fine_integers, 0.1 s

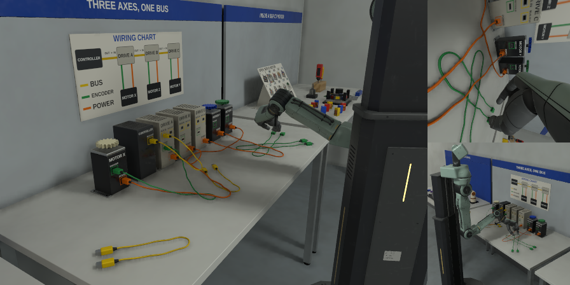R 440 301 91, 62 -44 -65, 56 83 -2, 18, tips 20 30 148, 20 82 150, 8 52 89, -13 48 80. Base. Camera -1031 438 521, 94 8 -32, 9 -100 0
43979,30105,9059,6663,22094,-3369,1808,1972,3010,14845,2043,8224,14985,828,5232,8948,-1348,4817,7965,0,0,0

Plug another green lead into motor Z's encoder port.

47583,25539,8262,8963,21139,-4486,1834,1992,3013,14819,2015,8125,14984,786,5255,8899,-1347,4817,7973,-7,0,2
